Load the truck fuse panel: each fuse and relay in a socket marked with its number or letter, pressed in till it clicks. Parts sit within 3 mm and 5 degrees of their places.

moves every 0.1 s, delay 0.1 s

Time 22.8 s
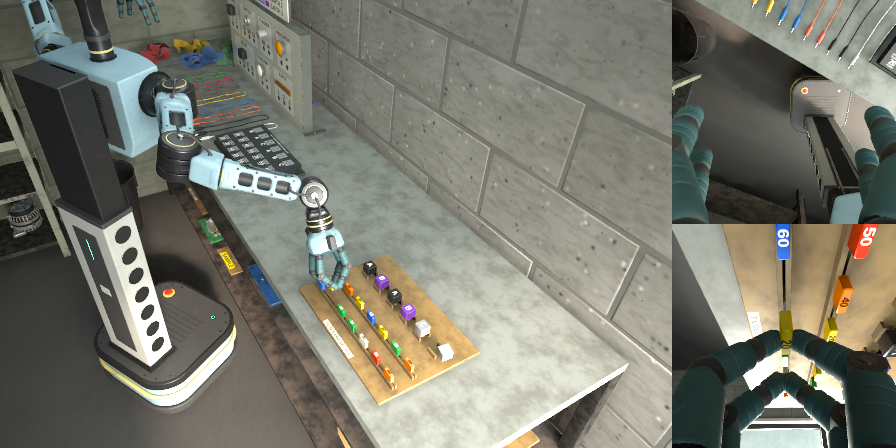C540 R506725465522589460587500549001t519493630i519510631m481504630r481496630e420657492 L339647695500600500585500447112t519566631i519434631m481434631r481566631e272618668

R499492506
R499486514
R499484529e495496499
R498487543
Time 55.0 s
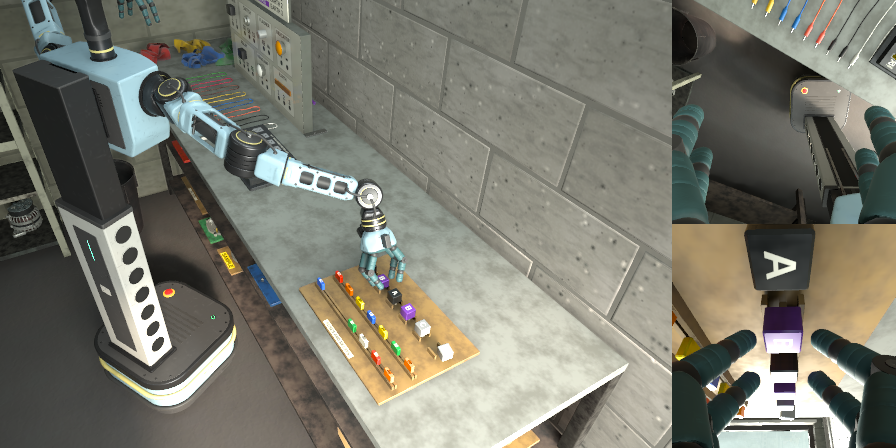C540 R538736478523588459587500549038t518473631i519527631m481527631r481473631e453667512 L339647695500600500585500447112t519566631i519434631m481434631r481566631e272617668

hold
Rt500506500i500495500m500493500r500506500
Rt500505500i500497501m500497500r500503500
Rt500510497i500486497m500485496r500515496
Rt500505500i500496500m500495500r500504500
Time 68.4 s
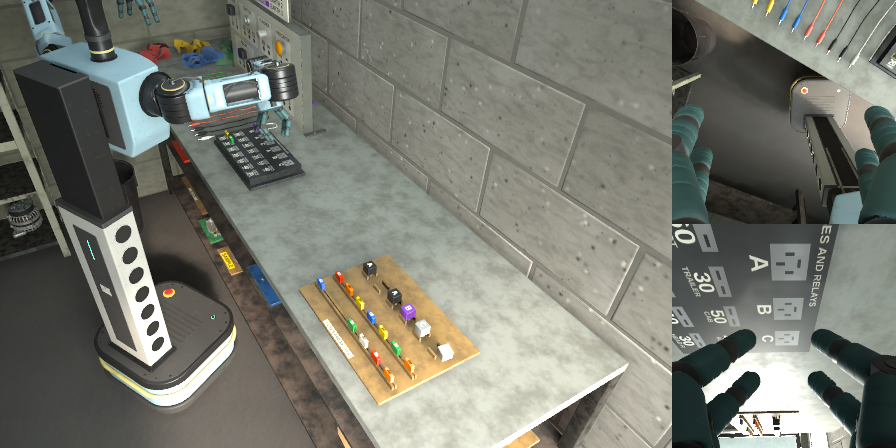C540 R459721626525589462586498551039t519472631i519528631m481527631r481473631e470653574 L339647695500600500585500447112t519566631i519434631m481434631r481566631e272618668

R532501436e506500435
R532501436499501500500
R532500436
R531500436499501500500
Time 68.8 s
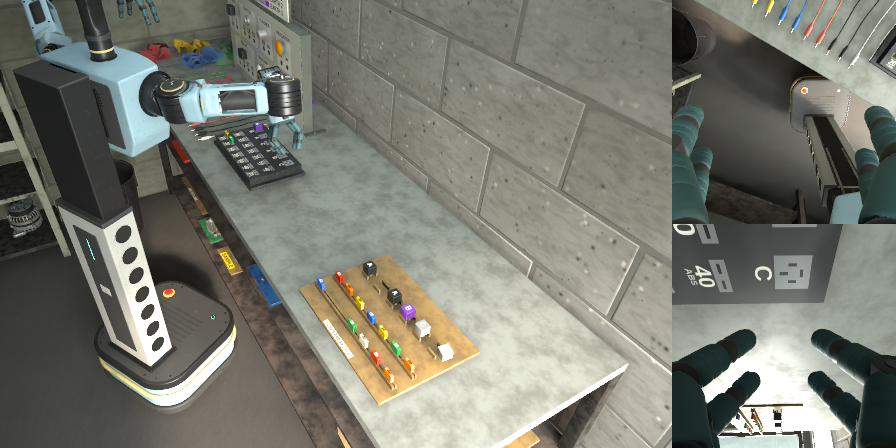C540 R471721605524589462586498551039t519472631i519528631m481527631r481473631e471654550 L339647695500600500585500447112t519566631i519434631m481434631r481566631e272618668

R531501436
R531501436499501500500
R532500436
R532500436499501500500
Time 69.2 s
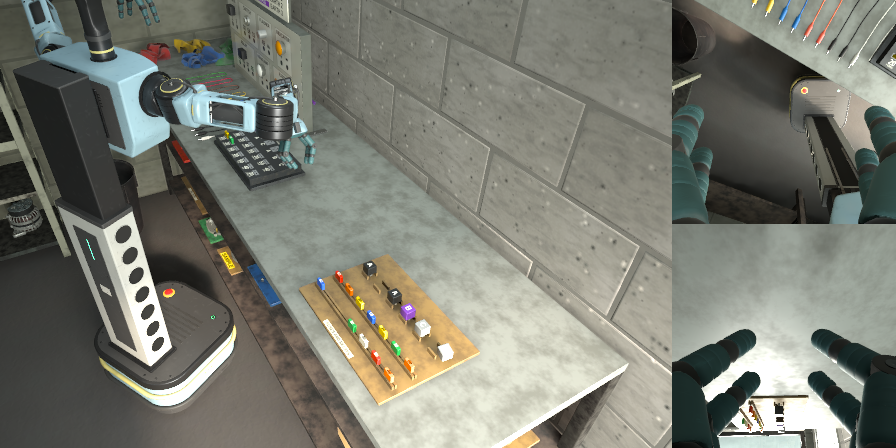C540 R482721585523589461587499550039t519472631i519528631m481527631r481473631e465659528 L339647695500600500585500448112t519566631i519434631m481434631r481566631e272618668

R532500436
R532500436e466511456
R532501436e466511462
R532501436499501499500e467509467
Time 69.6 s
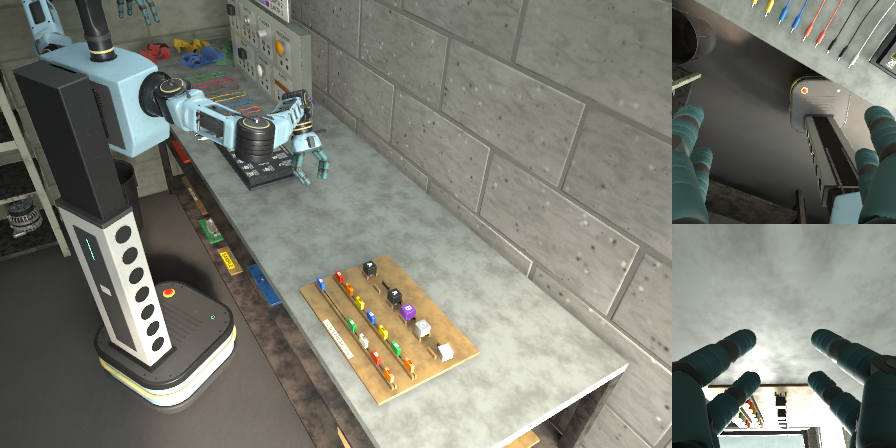C540 R493722564523589461587499549039t519472631i519528631m481527631r481473631e453663512 L339647695500600500585500448112t519566631i519434631m481434631r481566631e272618668

R532500436e470506473
R532500436e473505478
R531500435499501500500e476504482
R532500435e479502485
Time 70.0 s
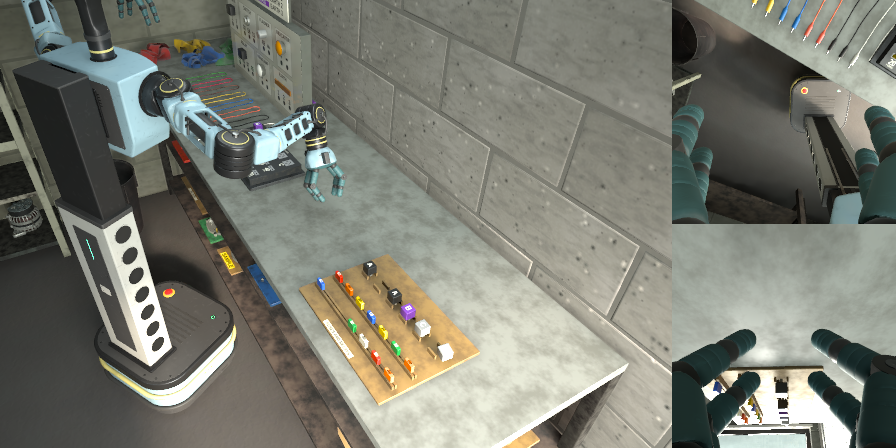C540 R504722543522589461588499548039t519472631i519528631m481527631r481473631e444665504 L339647695500600500585500447112t519566631i519434631m481434631r481566631e272617668

R532500435e485502490
R532500436
R532500436
R531500436
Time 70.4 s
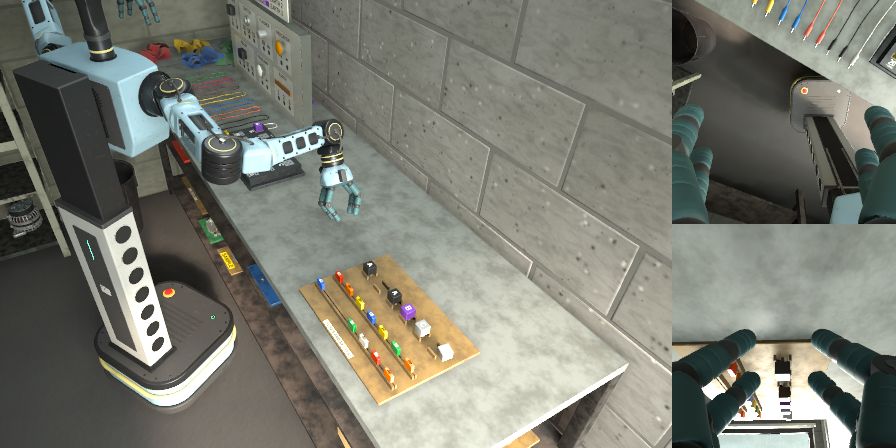C540 R515722523521590461588500548039t519472631i519528631m481527631r481473631e440665501 L339647695500600500585500448112t519566631i519434631m481434631r481566631e272617668

R531500436499501499500
R529502440e506501504
R526505445
R521510454
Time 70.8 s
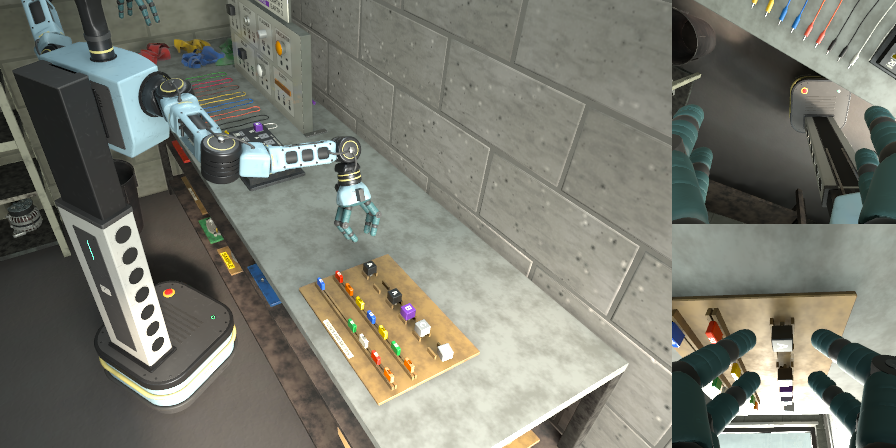C540 R525723502521590461588500547039t519472631i519528631m481527631r481473631e442665502 L339647695500600500585500447112t519566631i519434631m481434631r481566631e272618668

R517514464
R511516476
R506515486
R502511493
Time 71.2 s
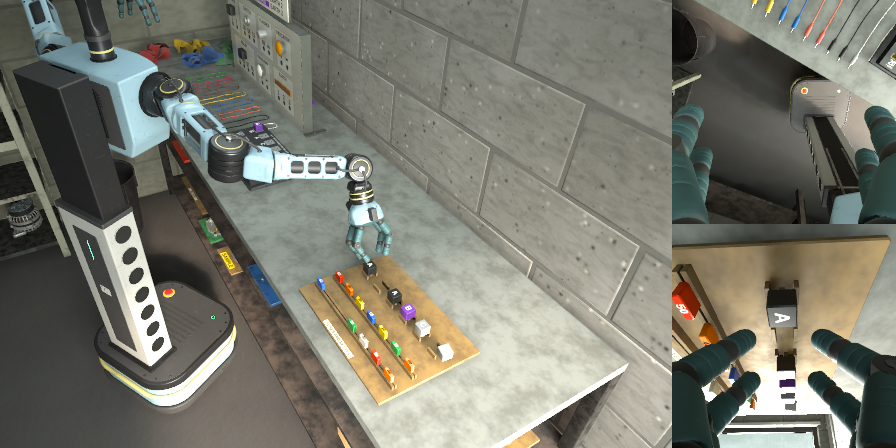C540 R531728491521589460588500547039t519472631i519528631m481527631r481473631e445665505 L339647695500600500585500447112t519566631i519434631m481434631r481566631e272618668

R500506497
hold
R499500499500500500500
hold
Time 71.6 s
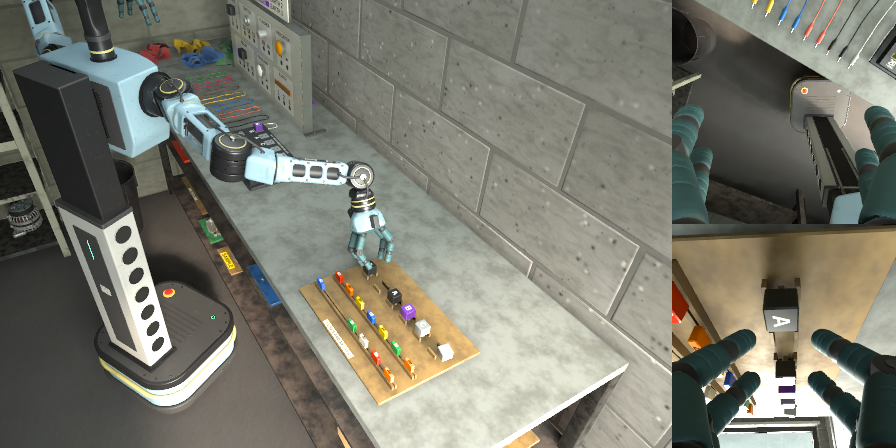C540 R532731490522589460588500547039t519472631i519528631m481527631r481473631e445665505 L339647695500600500585500447112t519566631i519434631m481434631r481566631e272618668

hold
R498506500499498500500
R498512500499497499500
R498514500499497499500
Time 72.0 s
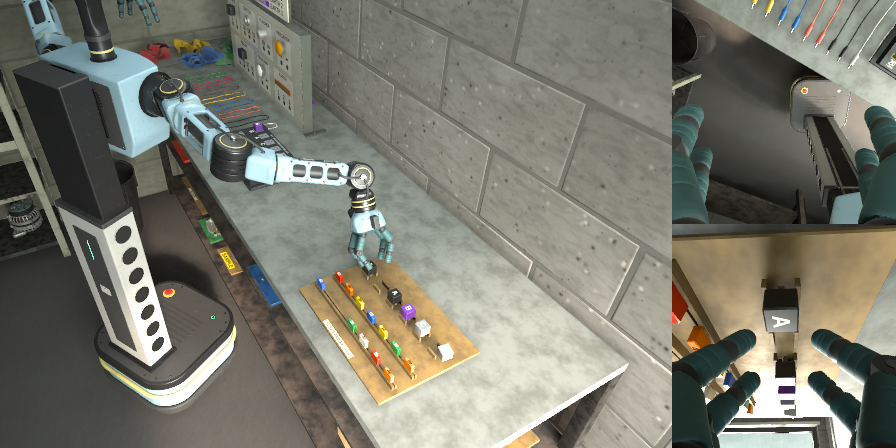C540 R532732490522589460588500548039t519472631i519528631m481527631r481473631e445666505 L339647695500600500585500447112t519566631i519434631m481434631r481566631e272618668

R498512499
R498507499
hold
R499500500
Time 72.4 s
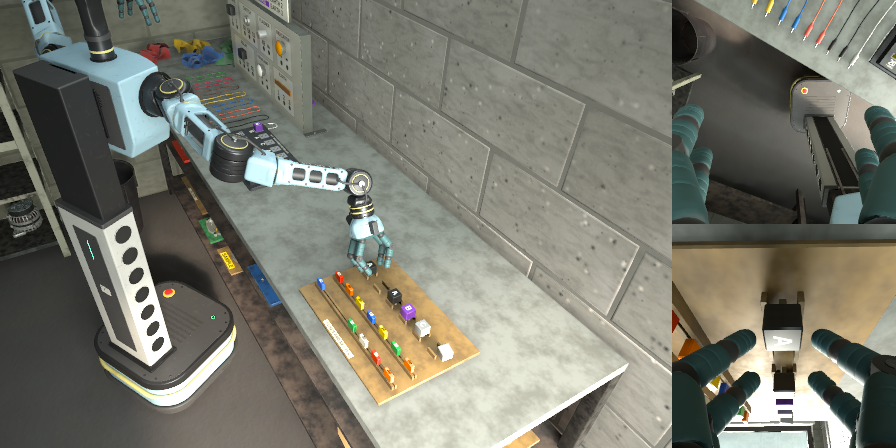C540 R532736490523588460587500550039t519472631i519528631m481527631r481473631e445666505 L339647695500600500585500447112t519566631i519434631m481434631r481566631e272618668

hold
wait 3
R498499500
R497499501
hold
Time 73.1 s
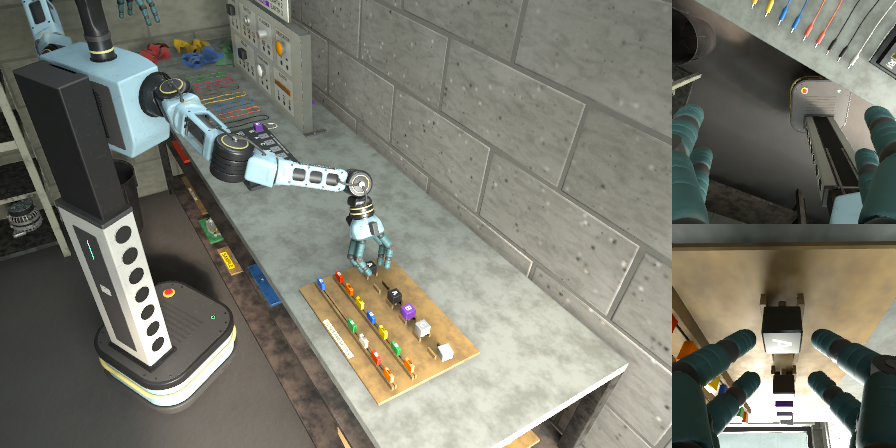C540 R532736490523589460587500550039t519472631i519528631m481527631r481473631e445666505 L339647695500600500585500447112t519566631i519434631m481434631r481566631e272618668

hold
hold
Rt500503500i500497500m500497500r500504500
Rt500508500i500492500m500493500r500507500
Rt500511497i500482495m500482495r500518495
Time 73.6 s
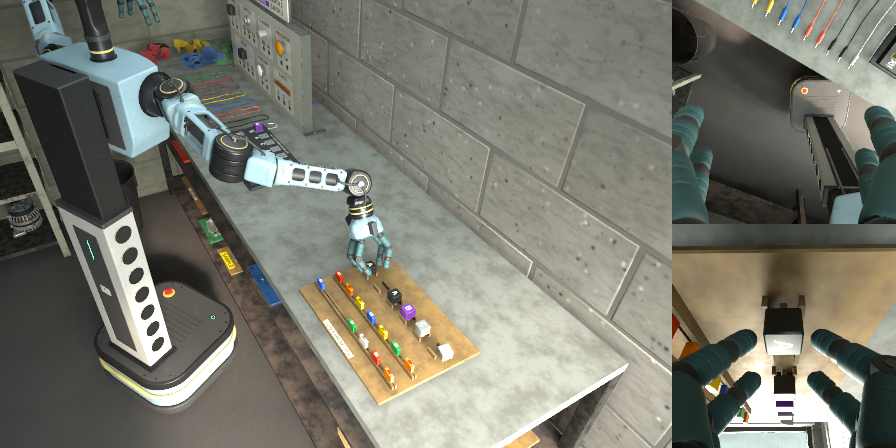C540 R531736491523589460587500550033t519476631i519525631m481524631r481476631e445666505 L339647695500600500585500447112t519566631i519434631m481434631r481566631e272618668

Rt500505500i500495500m500495500r500505500
Rt500499501i500502501m500497501r500504501
Rt500506499i500491498m500494499r500507499
Rt500519492i500471486m500474487r500527486
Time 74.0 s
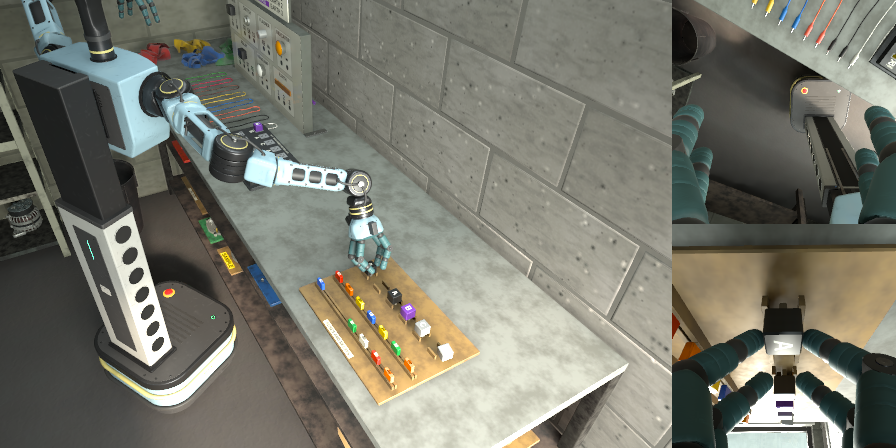C540 R531736491523589460587500550024t519480631i519520631m481516630r481485631e445666505 L339647695500600500585500447112t519566631i519434631m481434631r481566631e272618668

Rt500529484i500457472m500461472r500539472
Rm500469477r500530477
Rt500527486i500459473m500473480r500527480
R498498500t500526487i500459474m500473481r500526481
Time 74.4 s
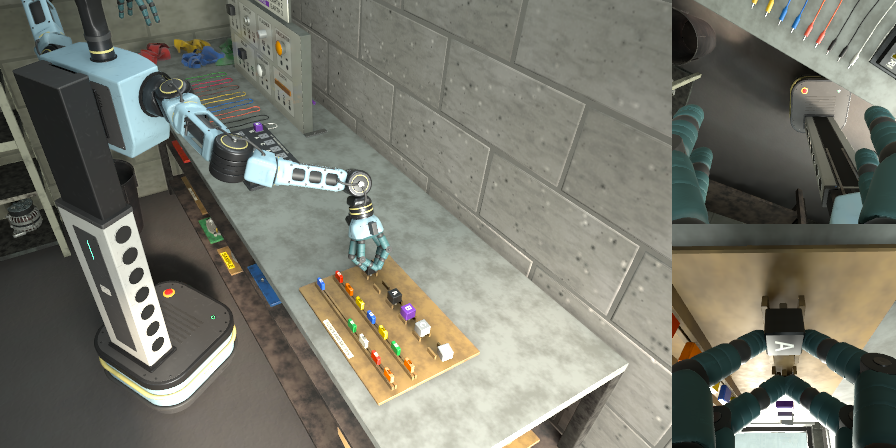C540 R531736491523589460587500550020t519483629i519518630m481505626r481496626e445666505 L339647695500600500585500447112t519566631i519434631m481434631r481566631e272618668

Rm500474482r500526482
Rt499525488i500460475r500525482
R499495500
R499490500i500461476m500475483r500525483
R498482500
R498475499t501524489i500462477m500476484r500524484
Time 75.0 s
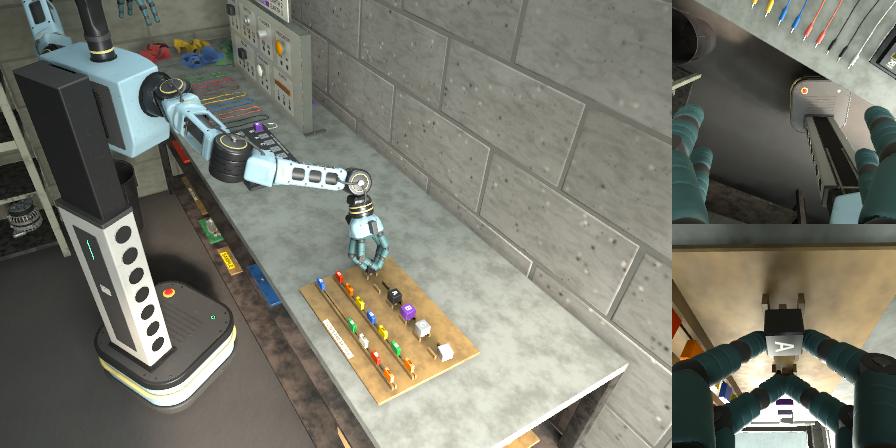C540 R531734491523589460587500550020t518483629i519518630m481505626r481496626e445665504 L339647695500600500585500447112t519566631i519434631m481434631r481566631e272618668

R498473499
R499476500r500523484e495499497
R499483500i500462478m500476485
Rt499523490i500463478m500477485r500523485
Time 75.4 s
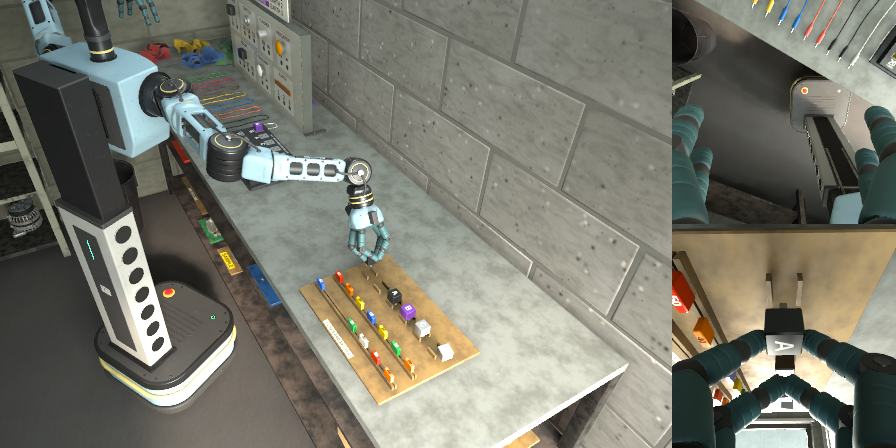C540 R531726491523589460587500550020t519482629i519518630m481506626r481496626e443665503 L339647695500600500585500448112t519566631i519434631m481434631r481566631e272618668

hold
hold
R496492504t500522490i500464479m500478485r500522485
R492485510t500528485i500457470m500470477r500529477
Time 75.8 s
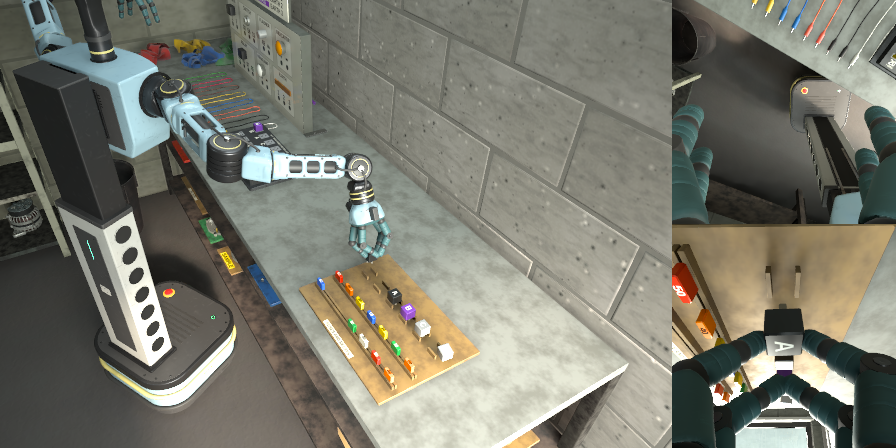C540 R531725491523589460587500550020t518482630i519518630m481506627r481496627e443665503 L339647695500600500585500447112t519566631i519434631m481434631r481566631e272618668

R486482522t501530484i500455467m500469475r500530475
R480484534r500531475
R475489547t500530484m500469475
R471493555e493502496
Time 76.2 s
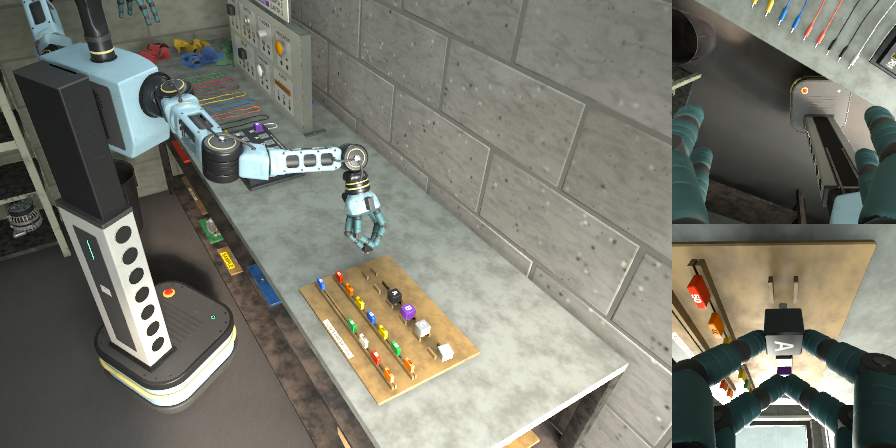C540 R527720499524588460587500550019t519482629i519518630m481505626r481496626e440663501 L339647695500600500585500447112t519566631i519434631m481434631r481566631e272618668

R468496560
R467498562501500500500
R466499562
R466500562e508501505
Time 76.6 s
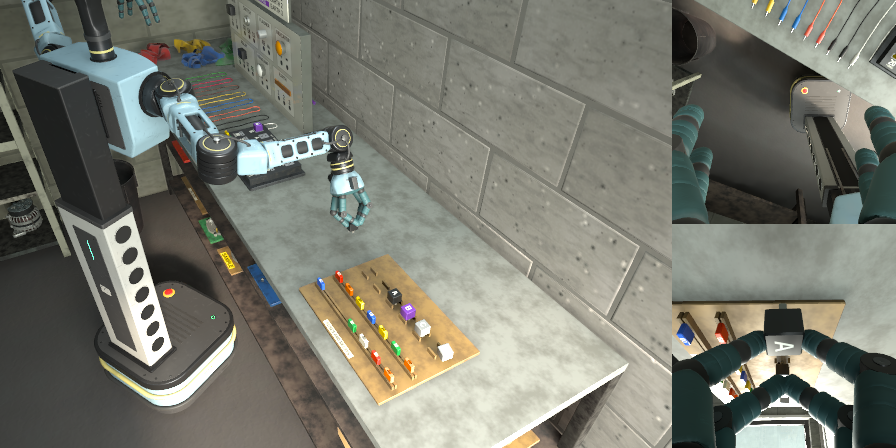C540 R517718518524588460587499550019t518482629i519518630m481505626r481496626e439664500 L339647695500600500585500447112t519566631i519434631m481434631r481566631e272617668

R466500562501500501500e513503509
R466500563
R466500563
R466500563
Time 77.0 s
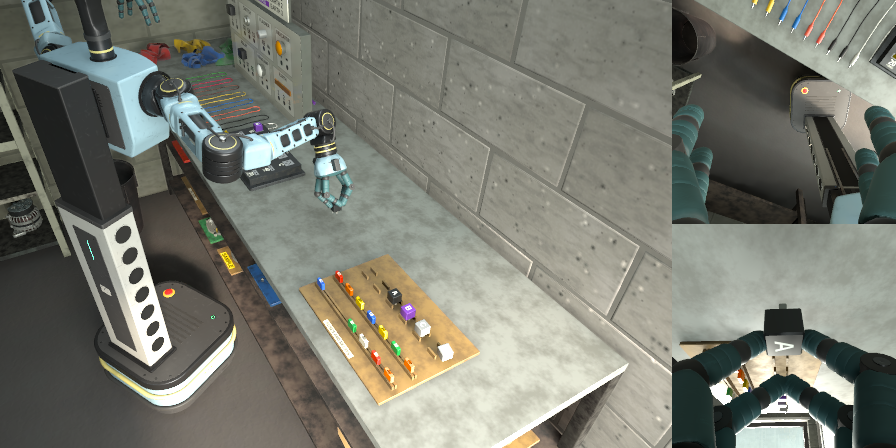C540 R506718539524588460587499550019t518482629i519518630m481505626r481496626e444664504 L339647695500600500585500447112t519566631i519434631m481434631r481566631e272617668

R466500563
R466499562
R466499562
R466500562
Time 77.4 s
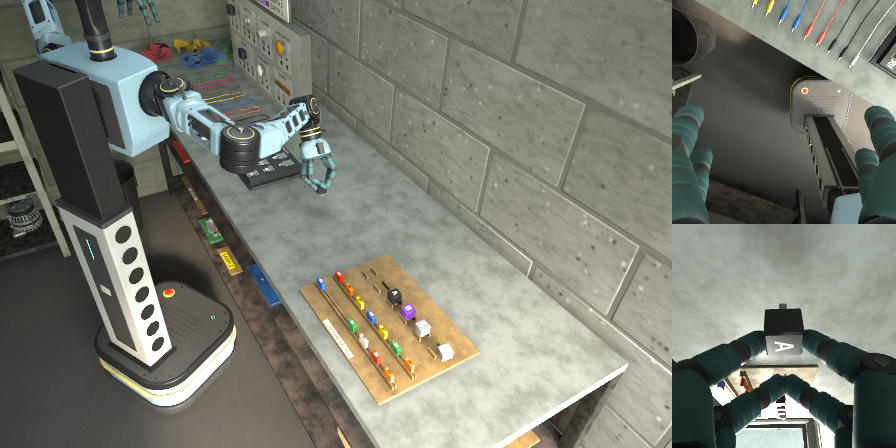C540 R495718560524588460587499550019t518482629i519518630m481505626r481496626e454661513 L339647695500600500585500447112t519566631i519434631m481434631r481566631e272617668

R466500563
R466500563
R466499563502500500500i499455466
R466499563
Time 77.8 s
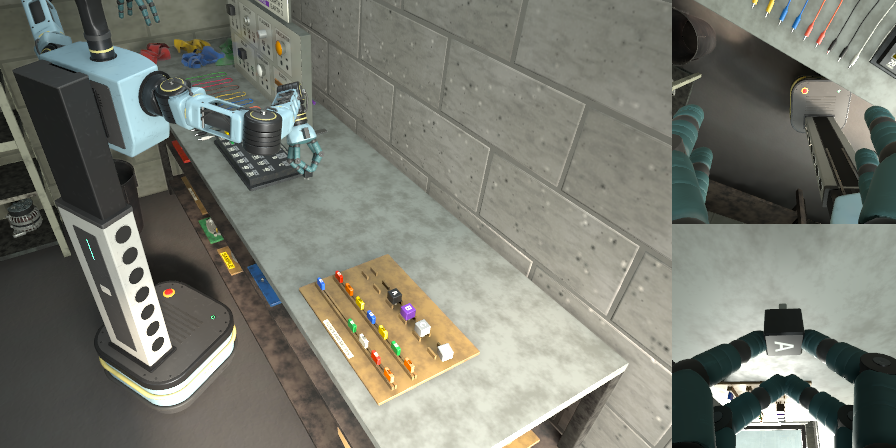C540 R484718581524588460587499550019t518482629i519518630m481505626r481496626e466658530 L339647695500600500585500447112t519566631i519434631m481434631r481566631e272617668

R466500562e521487566 Le500500499
R466500562
R467499562
R467499563
